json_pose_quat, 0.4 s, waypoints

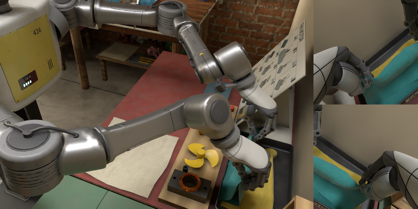R 827 -82 101, 3 5 -100, 100 3 3, 0, tips 18 49 132, 25 60 135, 6 57 134, -11 54 131. L 827 92 98, 3 -6 -100, -99 14 -3, 0, tips 19 -51 132, 29 -61 135, 7 -61 135, -11 -55 132. Base. Camera 784 -562 677, -30 72 -63, 92 39 1
{"right": {"position": [0.827, -0.082, 0.101], "rotation": [0.007, -0.694, -0.719, -0.031], "gripper": 0.000, "thumb": [0.018, 0.049, 0.132], "index": [0.025, 0.060, 0.135], "middle": [0.006, 0.057, 0.134], "ring": [-0.011, 0.054, 0.131]}, "left": {"position": [0.827, 0.092, 0.098], "rotation": [0.008, 0.654, -0.756, 0.030], "gripper": 0.000, "thumb": [0.019, -0.051, 0.132], "index": [0.029, -0.061, 0.135], "middle": [0.007, -0.061, 0.135], "ring": [-0.011, -0.055, 0.132]}, "base": [0.000, 0.000, 0.000]}

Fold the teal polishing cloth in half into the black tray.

{"right": {"position": [0.824, -0.085, 0.110], "thumb": [0.021, 0.076, 0.117], "index": [0.021, 0.042, 0.127], "middle": [0.006, 0.049, 0.130]}, "left": {"position": [0.820, 0.090, 0.107], "thumb": [0.022, -0.076, 0.117], "index": [0.022, -0.043, 0.127], "middle": [0.006, -0.051, 0.131]}}
